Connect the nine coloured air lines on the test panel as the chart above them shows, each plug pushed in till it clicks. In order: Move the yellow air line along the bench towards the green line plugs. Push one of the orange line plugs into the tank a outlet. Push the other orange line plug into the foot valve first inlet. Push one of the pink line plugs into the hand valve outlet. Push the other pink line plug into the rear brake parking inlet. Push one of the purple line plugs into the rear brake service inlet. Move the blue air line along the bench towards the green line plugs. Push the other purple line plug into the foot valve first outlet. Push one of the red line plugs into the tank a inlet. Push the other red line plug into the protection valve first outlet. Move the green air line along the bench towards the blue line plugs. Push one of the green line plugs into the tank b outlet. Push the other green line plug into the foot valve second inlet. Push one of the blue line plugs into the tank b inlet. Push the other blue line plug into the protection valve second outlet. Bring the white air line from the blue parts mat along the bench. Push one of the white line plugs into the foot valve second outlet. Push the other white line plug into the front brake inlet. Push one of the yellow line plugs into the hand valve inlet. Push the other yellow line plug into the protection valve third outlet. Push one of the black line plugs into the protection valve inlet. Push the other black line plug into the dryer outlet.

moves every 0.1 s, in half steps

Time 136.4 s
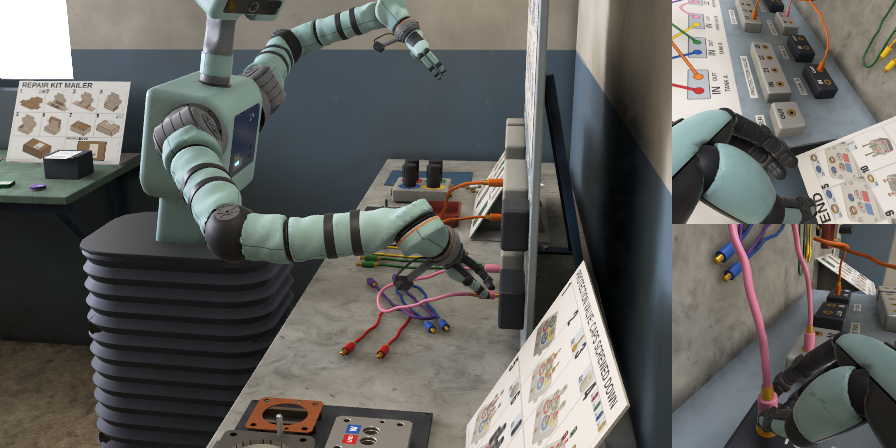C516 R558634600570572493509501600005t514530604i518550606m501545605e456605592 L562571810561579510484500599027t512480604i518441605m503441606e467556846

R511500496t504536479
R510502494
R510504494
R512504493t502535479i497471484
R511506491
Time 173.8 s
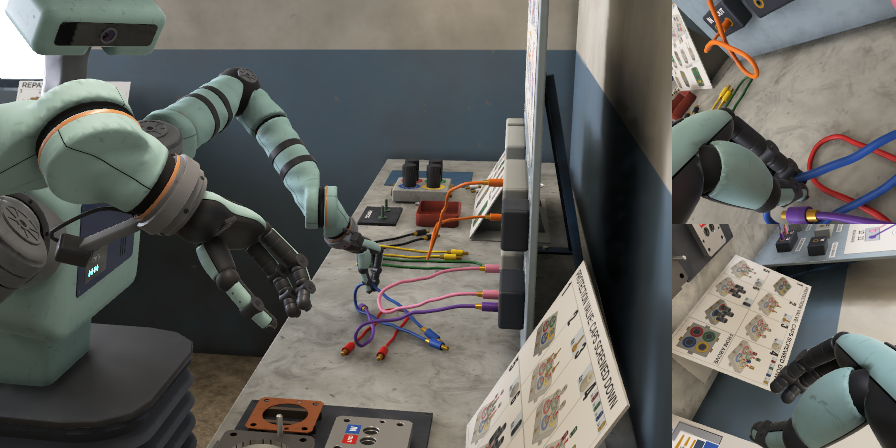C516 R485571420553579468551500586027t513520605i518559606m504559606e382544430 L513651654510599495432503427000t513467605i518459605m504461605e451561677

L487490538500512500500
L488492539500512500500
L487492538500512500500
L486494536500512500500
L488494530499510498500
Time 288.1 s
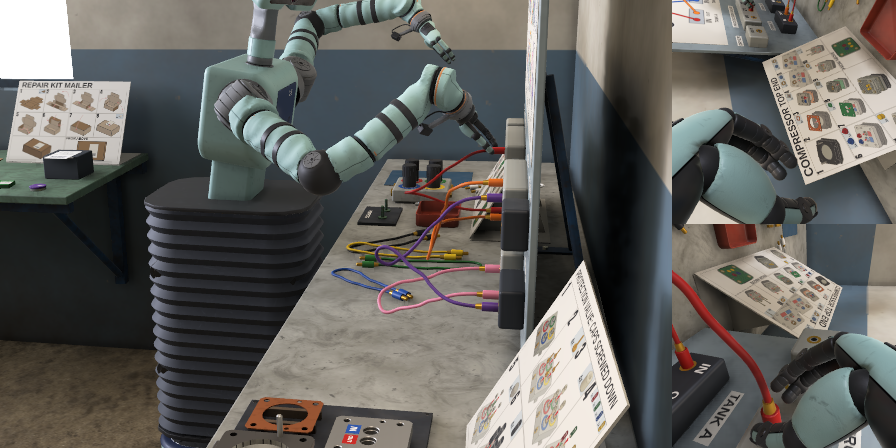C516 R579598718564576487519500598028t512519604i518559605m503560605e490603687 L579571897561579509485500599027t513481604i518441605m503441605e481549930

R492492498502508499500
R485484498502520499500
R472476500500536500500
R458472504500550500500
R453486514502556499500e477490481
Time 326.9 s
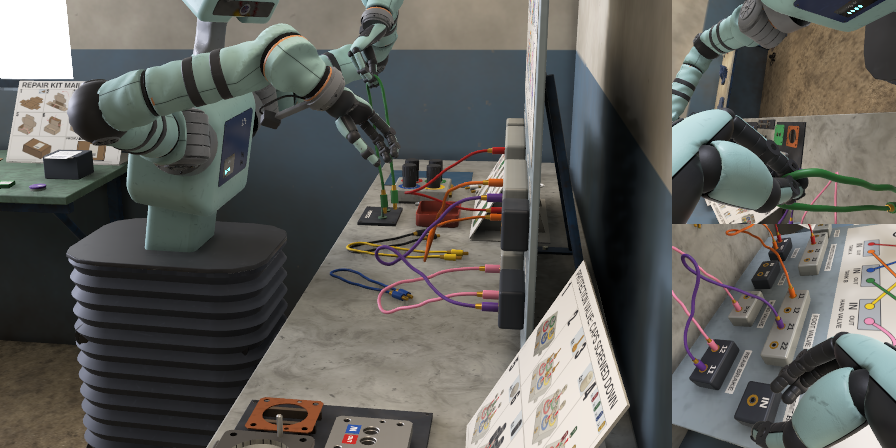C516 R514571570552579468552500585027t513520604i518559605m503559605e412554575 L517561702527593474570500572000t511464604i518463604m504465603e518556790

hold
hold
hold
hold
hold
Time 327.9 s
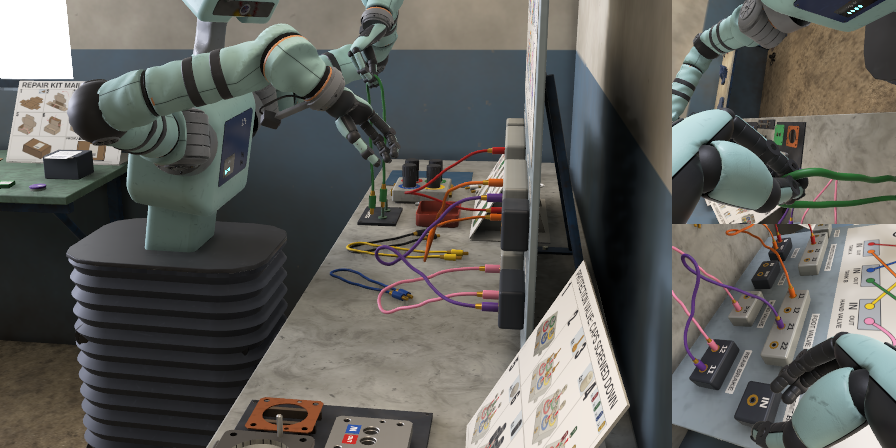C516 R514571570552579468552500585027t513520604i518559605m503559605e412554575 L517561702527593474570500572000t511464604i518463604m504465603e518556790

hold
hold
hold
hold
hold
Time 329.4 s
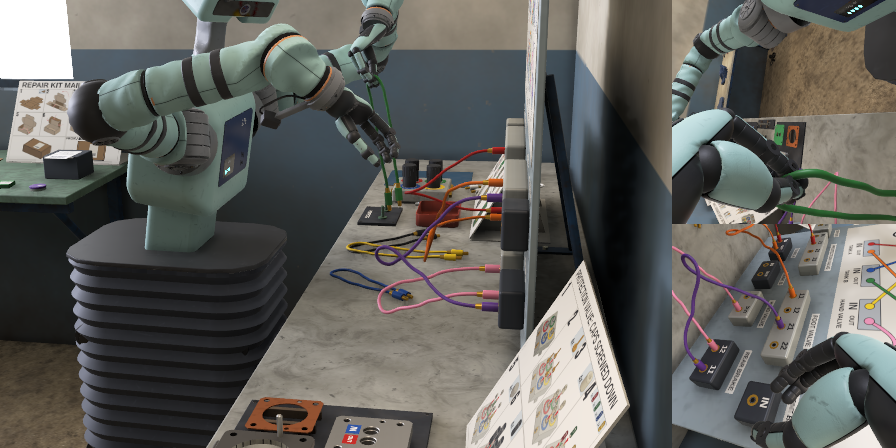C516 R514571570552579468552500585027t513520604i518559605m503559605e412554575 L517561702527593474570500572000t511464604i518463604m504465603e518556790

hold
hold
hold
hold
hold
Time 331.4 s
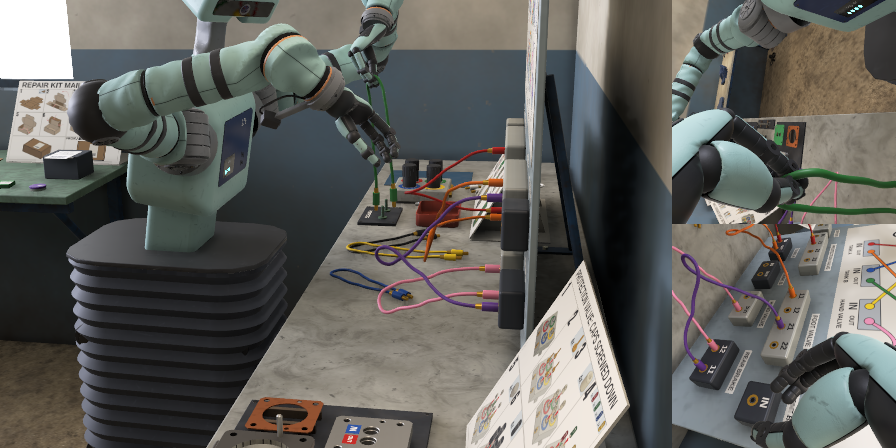C516 R514571570552579468552500585027t513520604i518559605m503559605e412554575 L517561702527593474570500572000t511464604i518463604m504465603e518556790

hold
hold
hold
hold
hold
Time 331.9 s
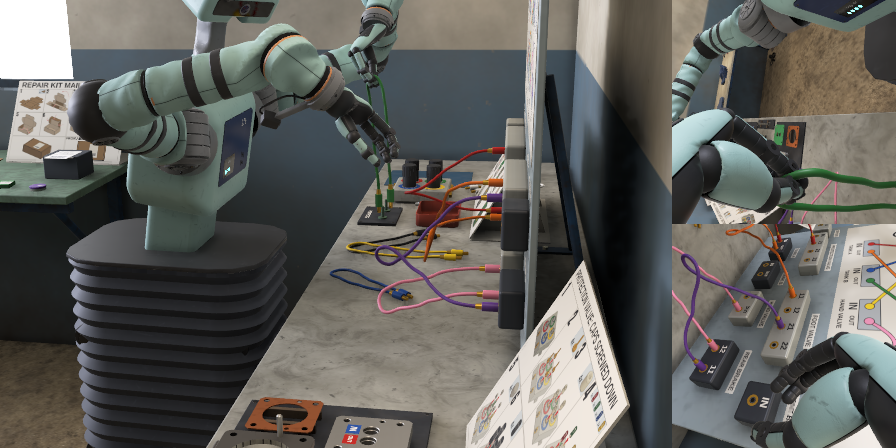C516 R514571570552579468552500585027t513520604i518559605m503559605e412554575 L517561702527593474570500572000t511464604i518463604m504465603e518556790

hold
hold
hold
hold
hold
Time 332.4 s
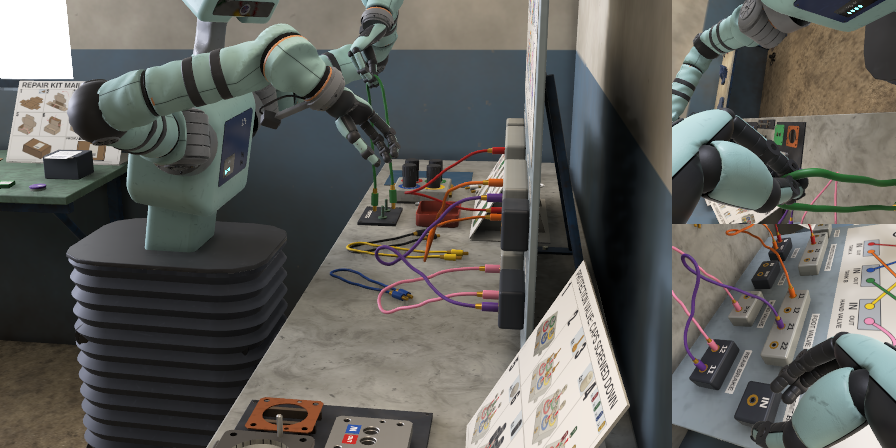C516 R514571570552579468552500585027t513520604i518559605m503559605e412554575 L517561702527593474570500572000t511464604i518463604m504465603e518556790

hold
hold
hold
hold
hold
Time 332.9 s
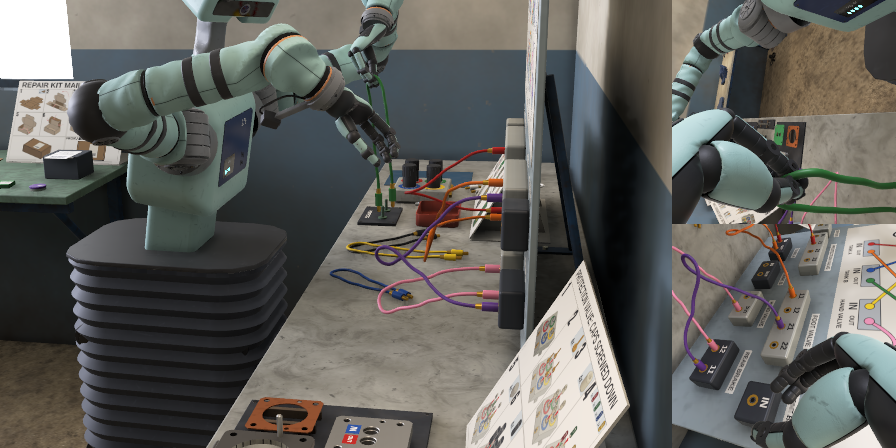C516 R514571570552579468552500585027t513520604i518559605m503559605e412554575 L517561702527593474570500572000t511464604i518463604m504465603e518556790

hold
hold
hold
hold
hold
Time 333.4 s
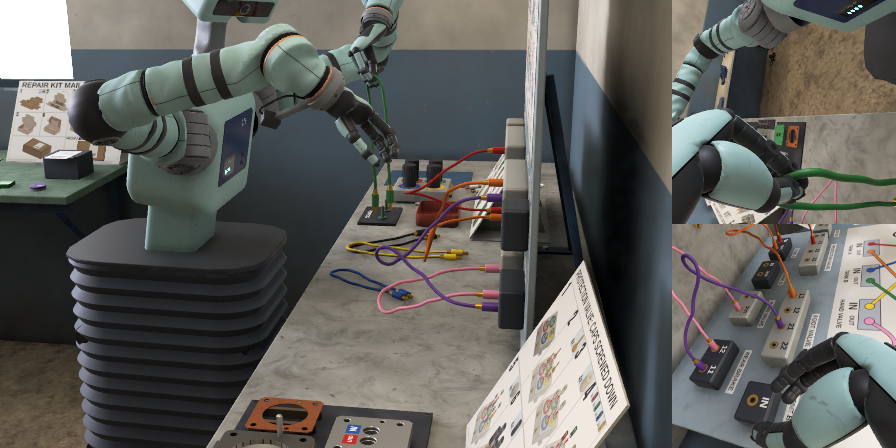C516 R514571570552579468552500585027t513520604i518559605m503559605e412554575 L517561702527593474570500572000t511464604i518463604m504465603e518556790

hold
hold
hold
hold
hold
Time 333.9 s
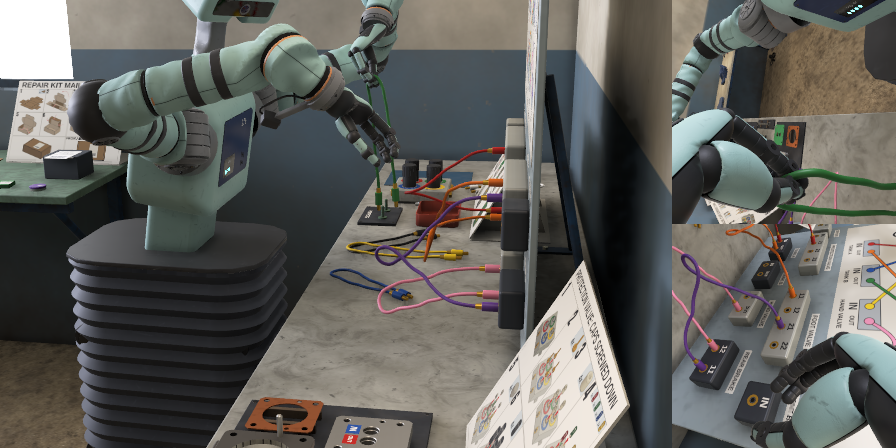C516 R514571570552579468552500585027t513520604i518559605m503559605e412554575 L517561702527593474570500572000t511464604i518463604m504465603e518556790

hold
hold
hold
hold
hold
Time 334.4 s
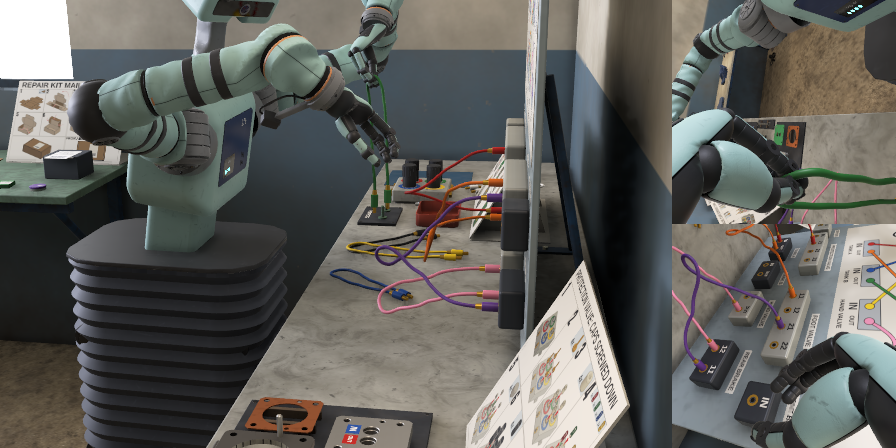C516 R514571570552579468552500585027t513520604i518559605m503559605e412554575 L517561702527593474570500572000t511464604i518463604m504465603e518556790

hold
hold
hold
hold
hold
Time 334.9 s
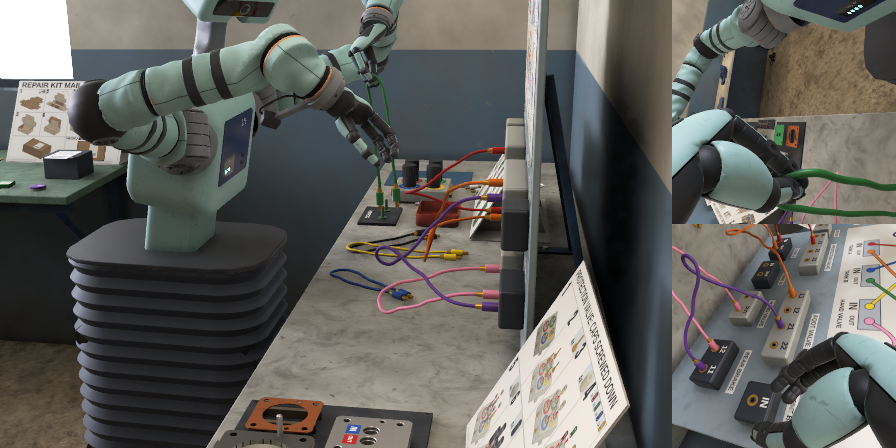C516 R514571570552579468552500585027t513520604i518559605m503559605e412554575 L517561702527593474570500572000t511464604i518463604m504465603e518556790

hold
hold
hold
hold
hold
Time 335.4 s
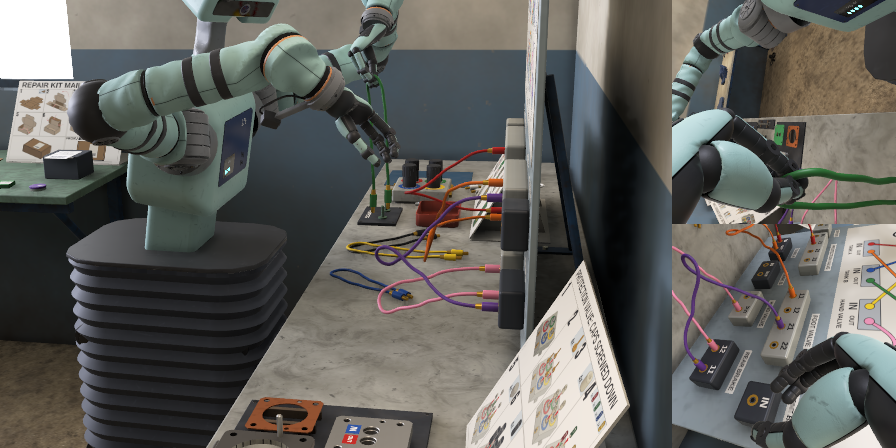C516 R514571570552579468552500585027t513520604i518559605m503559605e412554575 L517561702527593474570500572000t511464604i518463604m504465603e518556790

hold
hold
hold
hold
hold
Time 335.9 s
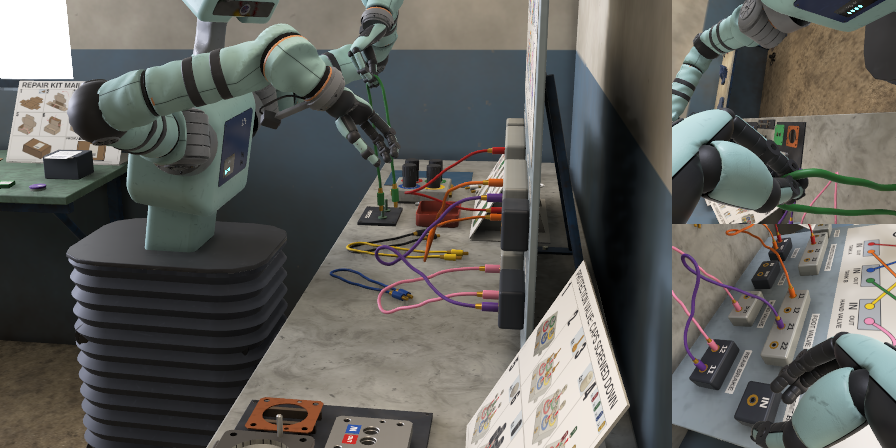C516 R514571570552579468552500585027t513520604i518559605m503559605e412554575 L517561702527593474570500572000t511464604i518463604m504465603e518556790

hold
hold
hold
hold
hold
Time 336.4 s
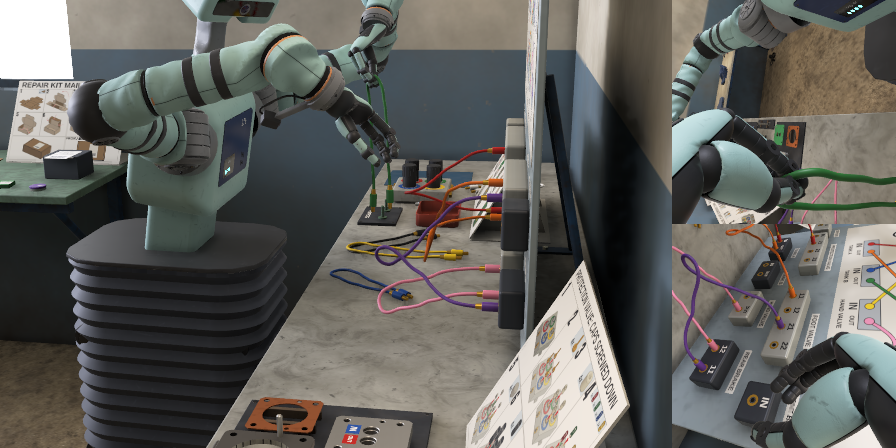C516 R514571570552579468552500585027t513520604i518559605m503559605e412554575 L517561702527593474570500572000t511464604i518463604m504465603e518556790

hold
hold
hold
hold
hold
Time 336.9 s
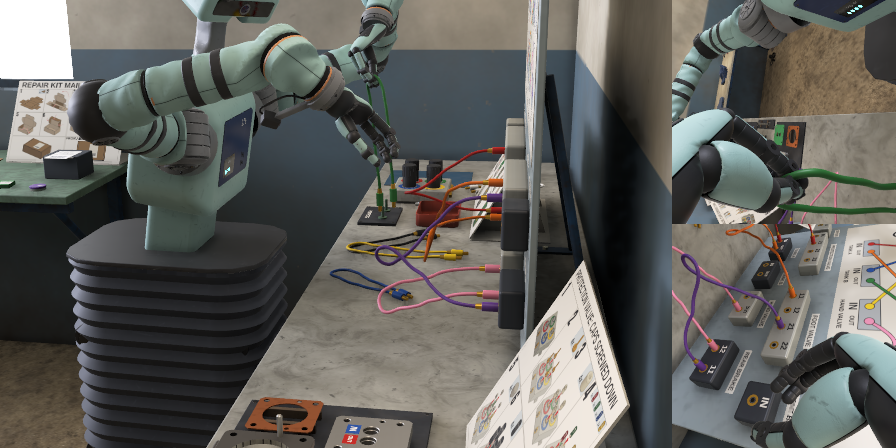C516 R514571570552579468552500585027t513520604i518559605m503559605e412554575 L517561702527593474570500572000t511464604i518463603m504465603e518556790

L493500484501500502500
L486502462501498502500
L481504441501496502500
L475506426502494503500
L474508420502494503500
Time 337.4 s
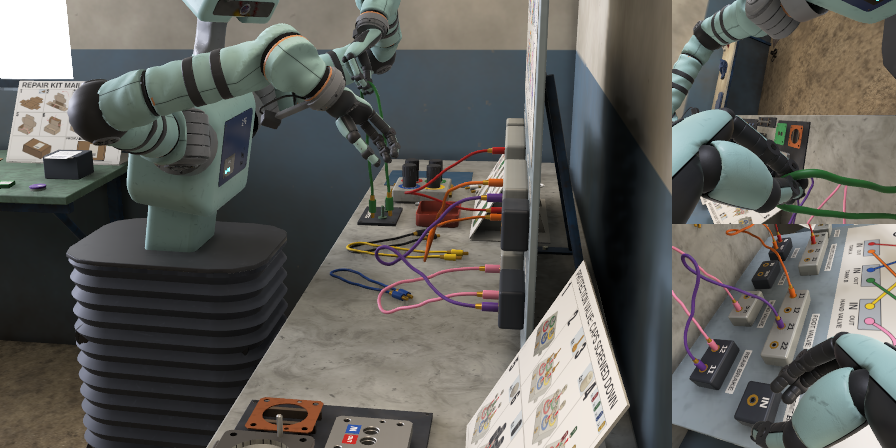C516 R514571570552579468552500585027t513520604i518559605m503559605e412554575 L512563687525594477567500574000t511464604i518463603m504465603e522554779

L473510419502494503500
L473512419501494502500
L475514419501492502500
L475518419501490502500
L475522419499486503500
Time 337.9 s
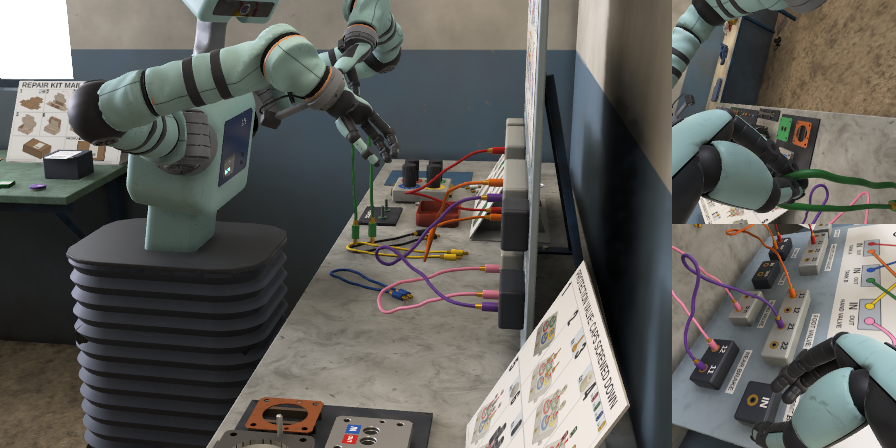C516 R514571570552579468552500585027t513520604i518559605m503559605e412554575 L507568666524595482562499578000t511464604i518463603m504465603e523551757

L478526420499482503500e491490431
L479530422499478503500
L480534423499478503500
L481538425499478503500
L482542427499478503500
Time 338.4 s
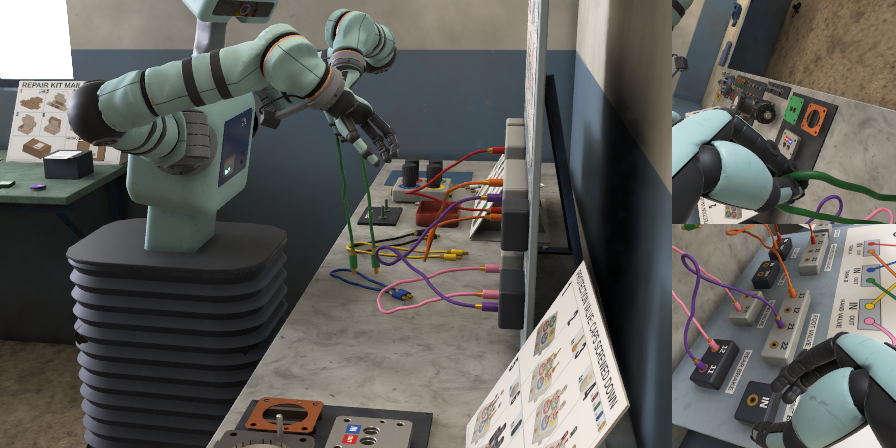C516 R514571570552579468552500585027t513520604i518559605m503559605e412554575 L501579641524597489544499590000t511464604i518464603m504465603e519549738

L485544428500478500500
L486546429500476500500
L485548432497474499500
L486546441497474499500
L489540451497478499500
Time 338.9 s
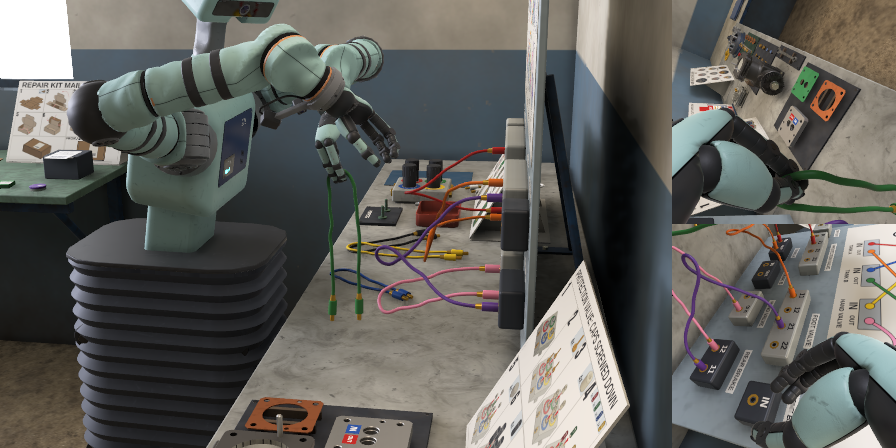C516 R514571569552579468552500585027t513520604i518559605m503559605e412554575 L498592623525597495523499597000t511464604i518464603m504464603e512551720

L492530463497482499500
L494522478497486499500
L497518507496492498500
L501516537495496499500
L502518559495498499500
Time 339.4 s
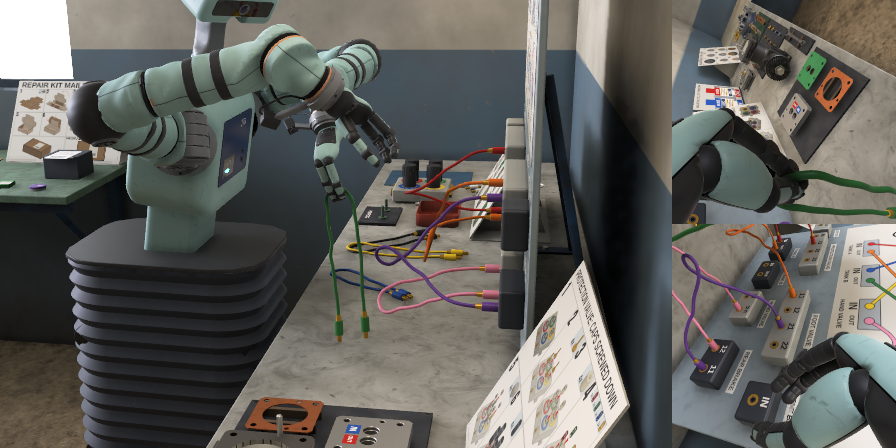C516 R514571569552579468552500585027t513520604i518559605m503559605e412554575 L498599623526596495514502599000t511464604i518464603m504464603e511552718

L502524571495498499500
L502528573493498500500
L501532572495498499500
L501538569495498499500
L500542567496498500500
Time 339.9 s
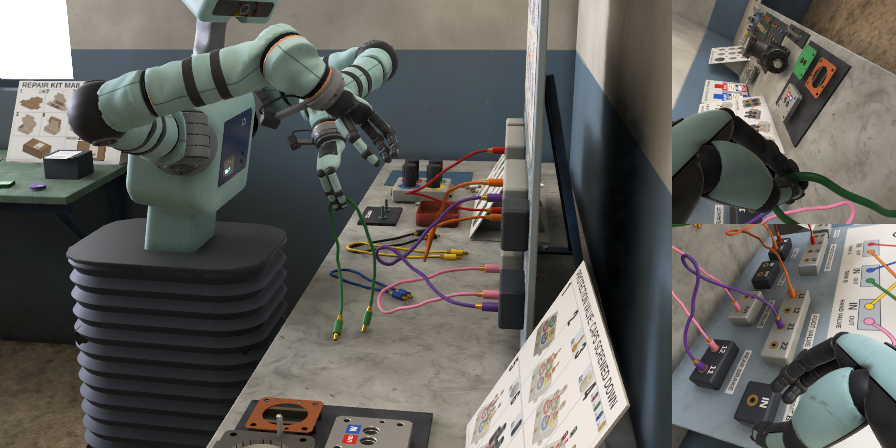C516 R514571570552579468552500585027t513520604i518559605m503559605e412554575 L499609642528595488512509599000t511464604i518464603m504465603e520554734

L502544566496498500500
L501546564495496499500
L502548562
L502552559496498498500
L500554556495498499500
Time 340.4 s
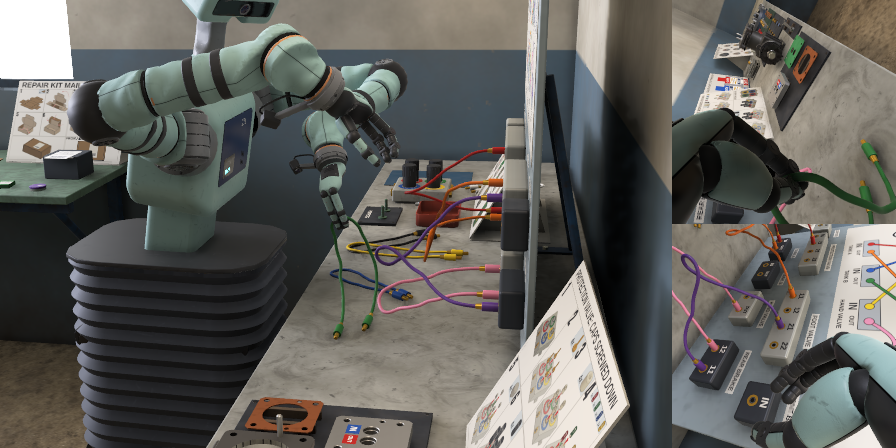C516 R514571570552579468552500585027t513520604i518559605m503559605e412554575 L500621657529594485510513599000t511464604i518464603m504465603e526566749

L499556554495498499500e511558549
L500560551495498499500e505562548
L500562547495498499500e501572548
L501564541495496499500e497576546
L501568537493496497500e492576545
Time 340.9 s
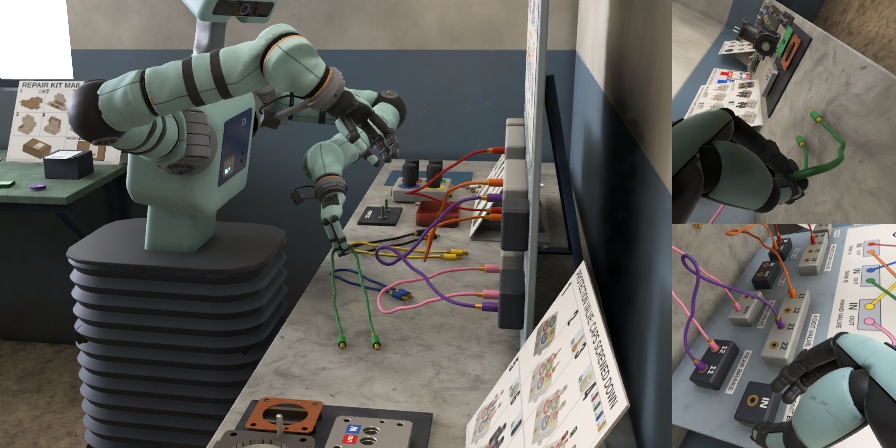C516 R514571570552579468552500585027t513520604i518559605m503559605e412554575 L500641671531593479507519598000t511464604i518464603m504464603e527585763

L501570532493498497500e485574541
L499570526495498499500e481572539
L499566522495498499500e479566531
L499560517495498499500e479558527
L498548513495498499500e481544518
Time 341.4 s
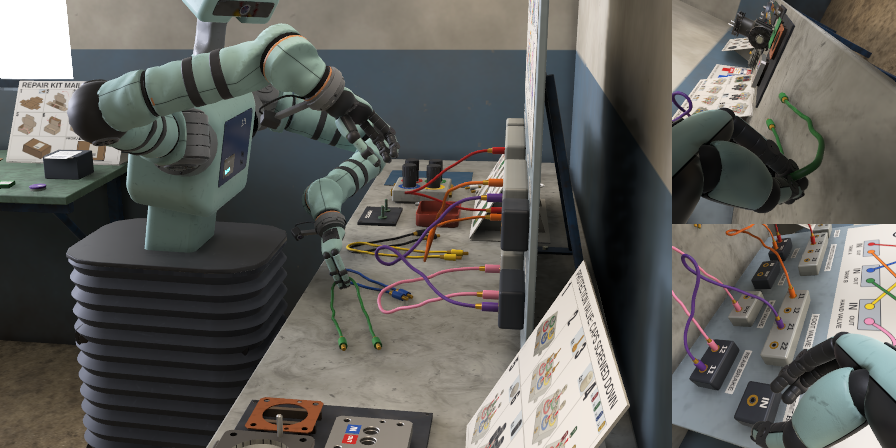C516 R514571570552579468552500585027t513520604i518559605m503559605e412554575 L500659676532591475506525597000t511464604i518464603m504464603e522604773

L499536510e485530514
L499518505
hold
hold
hold
hold
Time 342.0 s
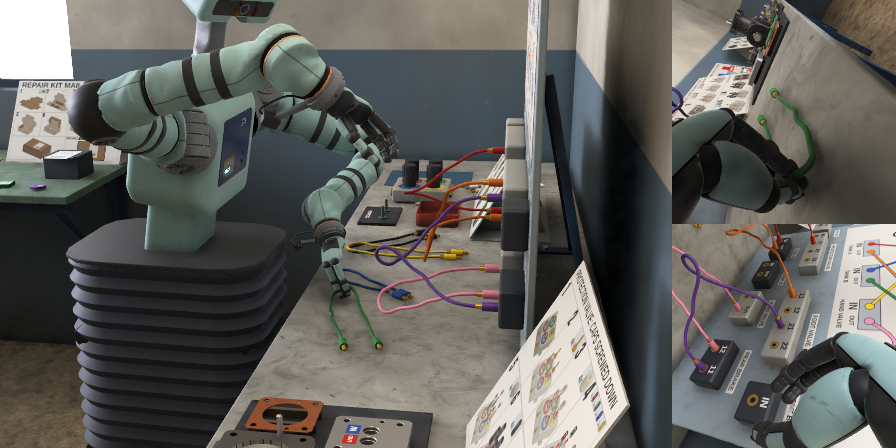C516 R514571570552579468552500585027t513520604i518559605m503559605e412554575 L500663677533591474506526597000t511464604i518464603m504464603e520609774

Lt507465477i496521486m501510494
Lt505475486i498512493m501502497
Lt503498497i500493500m500490501
Lt501515501i501482503m499478502
Lt501519501i500480501m499480502
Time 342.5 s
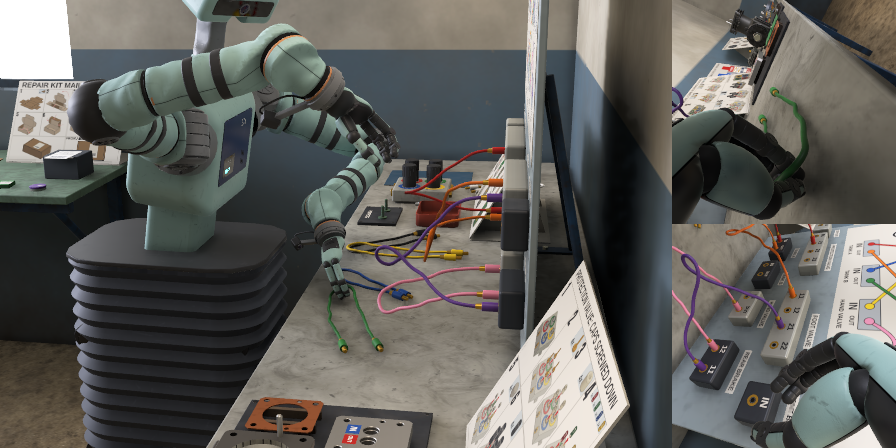C516 R514571570552579468552500585027t513520604i518559605m503559605e412554575 L500663677533591474506525597005t513469603i518452605m504451605e520609774

Lt500517502
Lt500508500m500494500
Lt500503500i500498500
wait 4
Lt501502501
hold
L499496503
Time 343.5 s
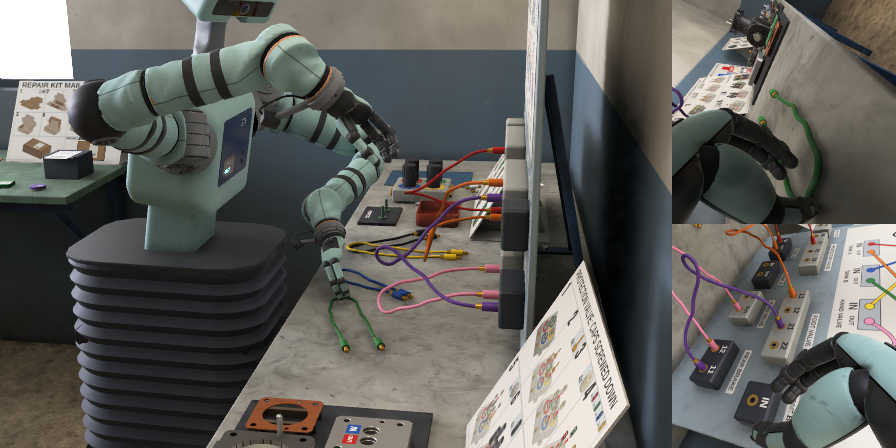C516 R514571570552579468552500585027t513520604i518559605m503559605e412554575 L500663677533591474506525597026t512480605i518441605m504441605e520608774

L499494503
L498490501
L498478501
L498464501t500499499
L498448501
